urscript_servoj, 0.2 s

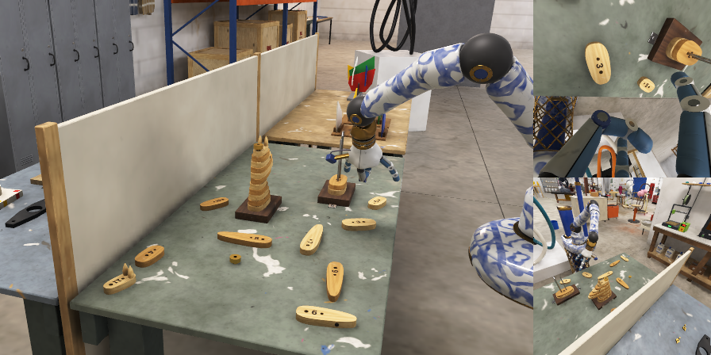R joints -35 43 -54 103 10 48 84, 498 -148 134, -8 -44 -89, -17 -88 45, 111, tips 0 26 97, 71 41 147, -71 41 147. Torso joints 576. Base. Camera 406 1185 627, 26 -90 -35, -96 -29 3
servoj([-0.6034, 0.7547, -0.9480, 1.8032, 0.1702, 0.8443, 1.4604])
rq_move(56)
set_thumb([0.000, 0.026, 0.097])
set_index([0.071, 0.041, 0.147])
set_middle([-0.071, 0.041, 0.147])
set_torso([0.576])
set_base([0.000, 0.000, 0.0000])

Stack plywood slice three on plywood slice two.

servoj([-0.6646, 0.7221, -0.9070, 1.9387, 0.1095, 0.6356, 1.3445])
set_thumb([0.000, 0.027, 0.098])
set_index([0.072, 0.041, 0.147])
set_base([0.000, 0.000, -0.0001])
